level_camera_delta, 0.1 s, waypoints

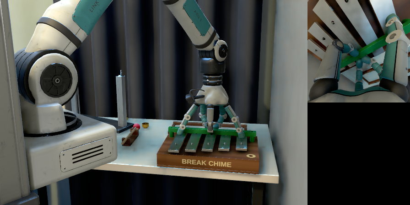R 171 381 1102, -1 100 -5, 23 5 97, 14, tips 0 -15 133, 93 -30 143, 8 13 133, -8 13 133, -92 -30 144. Base. Camera 448, -1 25 97, 100 2 0

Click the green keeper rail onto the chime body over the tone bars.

R500500500500500500486t500500499i497501501m501498498r499498499l503501501 B500500500
